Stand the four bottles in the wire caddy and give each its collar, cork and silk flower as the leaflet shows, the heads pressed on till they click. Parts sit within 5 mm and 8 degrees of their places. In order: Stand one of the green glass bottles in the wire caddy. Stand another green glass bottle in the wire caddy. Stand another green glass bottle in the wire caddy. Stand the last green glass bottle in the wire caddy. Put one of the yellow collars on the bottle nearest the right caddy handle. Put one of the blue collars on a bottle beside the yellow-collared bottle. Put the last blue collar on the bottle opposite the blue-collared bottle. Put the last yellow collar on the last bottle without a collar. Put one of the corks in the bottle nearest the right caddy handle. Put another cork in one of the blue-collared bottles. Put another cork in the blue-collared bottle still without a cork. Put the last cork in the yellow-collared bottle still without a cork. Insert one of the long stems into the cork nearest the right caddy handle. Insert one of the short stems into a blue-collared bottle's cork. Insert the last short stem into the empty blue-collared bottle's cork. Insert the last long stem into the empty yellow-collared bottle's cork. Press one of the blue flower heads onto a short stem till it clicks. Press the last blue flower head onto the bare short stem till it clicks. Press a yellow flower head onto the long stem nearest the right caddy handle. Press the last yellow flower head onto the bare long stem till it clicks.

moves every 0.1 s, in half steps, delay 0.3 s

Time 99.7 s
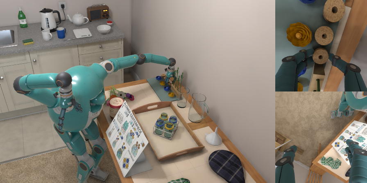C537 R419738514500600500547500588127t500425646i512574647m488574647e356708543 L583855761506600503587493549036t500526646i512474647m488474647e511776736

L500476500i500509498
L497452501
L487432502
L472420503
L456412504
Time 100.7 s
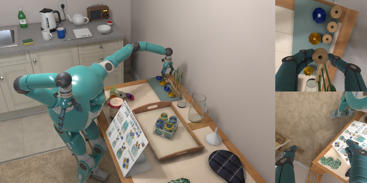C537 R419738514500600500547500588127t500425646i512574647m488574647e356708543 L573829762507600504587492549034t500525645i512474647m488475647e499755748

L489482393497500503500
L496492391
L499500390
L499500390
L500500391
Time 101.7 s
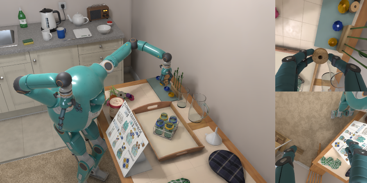C537 R419738514500600500547500588127t500425646i512574647m488574647e356708543 L565817709506600502587494549034t500525645i512474647m488475647e497749748

L501500391
L500502391
L500500391
L500500391497500501500
L499500390
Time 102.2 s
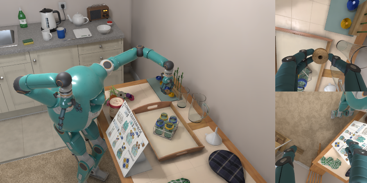C537 R419738514500600500547500588127t500425646i512574647m488574647e356708543 L565816679505600502587495549034t500525645i512474647m488475647e511758736

L500500392
L500500391
L500500392
L499500390
L500500391
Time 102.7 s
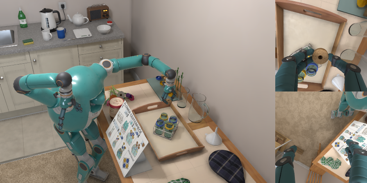C537 R419738514500600500547500588127t500425646i512574647m488574647e356708543 L565816650504600501587496549034t500525645i512474647m488475647e523765715

L500500392
L499500394
L499500407
L500500424
L501500446498500499500
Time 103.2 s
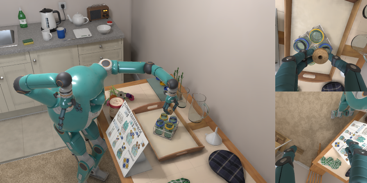C537 R419738514500600500547500588127t500425646i512574647m488574647e356708543 L565816620504600501587496549034t500525645i512474647m488475647e529768689

L501500465
L501500485
L499500496
hold
hold
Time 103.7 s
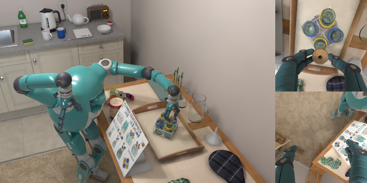C537 R419738514500600500547500588127t500425646i512574647m488574647e356708543 L565816604504600501587496549034t500525645i512474647m488475647e527767669

L497516508
L495530515501500503500
L495534515
L497530508
L499530504
L498528499
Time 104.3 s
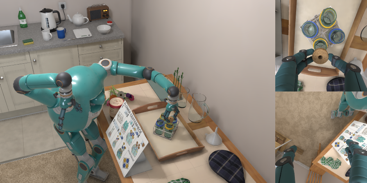C537 R419738514500600500547500588127t500425646i512574647m488574647e356708543 L564820605503600501587497549034t500525645i512474647m488475647e527769671

L498524499
L500520500
L500512500
hold
hold
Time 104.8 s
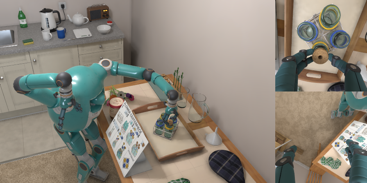C537 R419738514500600500547500588127t500425646i512574647m488574647e356708543 L563827606503600501587497549034t500525645i512474647m488475647e527773672

L500506500t500493498i500507498m500506498
Lt500498500i500502500m500502500
Lt500501500i500499500m500499500
L502500501t500501500i500497501m500497501
L502482501t500502499i500496500m500496500
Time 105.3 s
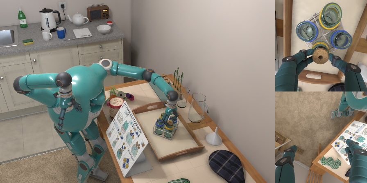C537 R419738514500600500547500588127t500425646i512574647m488574647e356708543 L563828606503600501587497549034t500526645i512475646m488475646e527773672

L499460502501498498500t500503499i500495500m500495500
L498448506499486497500t500505500i500495500m500495500
L496452513498476499500i500497500
L492466542498472499500
L487484570498474499500
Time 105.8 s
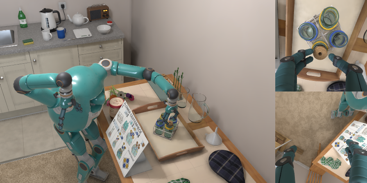C537 R419738514500600500547500588127t500425646i512574647m488574647e356708543 L563823607503600501586497550042t500529645i512470646m488470647e527771673

L486494580496470499500t500501500
L485496577496466499500e498492588
L482498585498466499500
L479498594498466499500
L479500602496468499500
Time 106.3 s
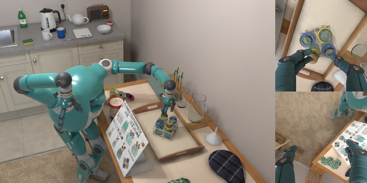C537 R419738514500600500547500588127t500425646i512574647m488574647e356708543 L561816621505600499570497572048t500533645i512468647m488468647e529769688

L479500602496470499500
L481500603498468499500
L479500602498468499500
L479500602498470499500
L478500604498470499500
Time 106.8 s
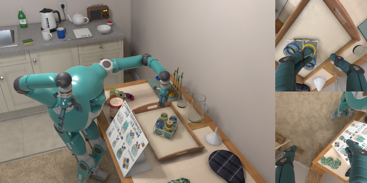C537 R419738514500600500547500588127t500425646i512574647m488574647e356708543 L555816648507600498545499589048t500533645i512468647m488468647e523766715

L479500602498470499500
L481500601498470499500
L481500603498468499500
L478500604496468499500
L479500602496470499500
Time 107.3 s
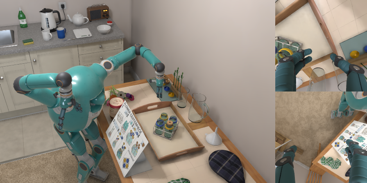C537 R419738514500600500547500588127t500425646i512574647m488574647e356708543 L550816676509600498517501599048t500533645i512468647m488468647e508757739

L479500601498470499500
L479500602498468499500
L481500603496468499500e427448511
L486502599497468497500
L494506595497466497500
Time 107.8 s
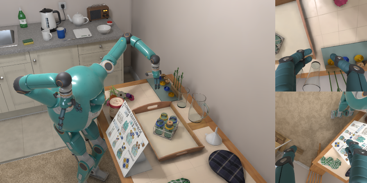C537 R419738514500600500547500588127t500425646i512574647m488574647e356708543 L544817704511599498488503599048t500533645i512468647m488468647e486739751

L503514592498466499500
L515518589498468499500
L530526588498470499500
L541532587499472497500
L551538580499472497500
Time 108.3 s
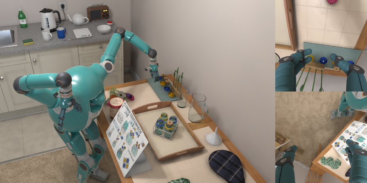C537 R419738514500600500547500588127t500425646i512574647m488574647e356708543 L543819730513599499458507590048t500533645i512468647m488468647e471729753

L561540575499470497500
L565542570499470497500
L566544568499472497500
L566544566499472497500
L563542563499472497500
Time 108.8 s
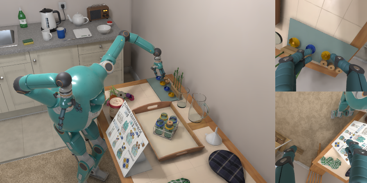C537 R419738514500600500547500588127t500425646i512574647m488574647e356708543 L556828752515599500435510575048t500533645i512468647m488468647e479735753

L556536554499474497500
L546530545499480497500
L534522532499486497500
L520514521501490498500
L509506509
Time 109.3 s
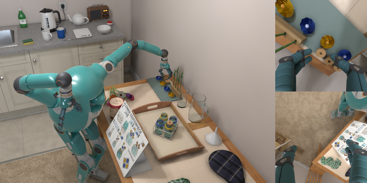C537 R419738514500600500547500588127t500425646i512574647m488574647e356708543 L573839769515599502418512556048t500533645i512468647m488468647e495752751

L504502501
L502500501
hold
hold
L501520498
L501538498499500502500
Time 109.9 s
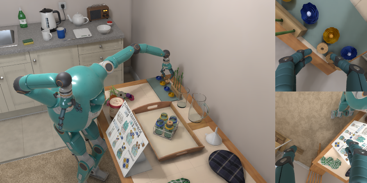C537 R419738514500600500547500588127t500425646i512574647m488574647e356708543 L577842773516599503415513551048t500533645i512468647m488468647e500760748

L501550498
L500550500e515524488
L500540500e512518489
L502526501e504516493
L500514500
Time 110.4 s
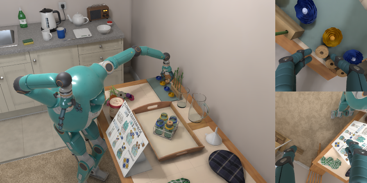C537 R419738514500600500547500588127t500425646i512574647m488574647e356708543 L577850773515599502415512551048t500533645i512468647m488468647e502765747

L500504500
hold
hold
Lt500496500i500504500m500504500
Lt500495500i500505500m500505500
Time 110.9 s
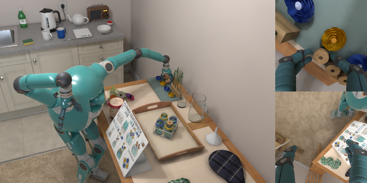C537 R419738514500600500547500588127t500425646i512574647m488574647e356708543 L577855773515599502415512551048t500533645i512468647m488468647e504768745

Lt500495500i500505500m500505500
Lt500495500i500505500m500505500
Lt500495500i500505500m500505500
Lt500498500i500505500m500502500
Li500501500
Lt500494498i500503499m500505498
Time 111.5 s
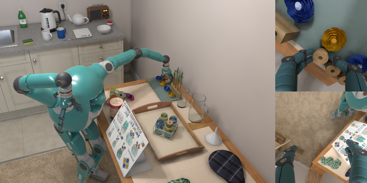C537 R419738514500600500547500588127t500425646i512574647m488574647e356708543 L577855773515599502415512551037t500527646i512474647m488473647e504768745

Lt500490497i500505498m500507498
Lt500489497i500507498m500508498
L500496500
L500478500m500508498
L498456499
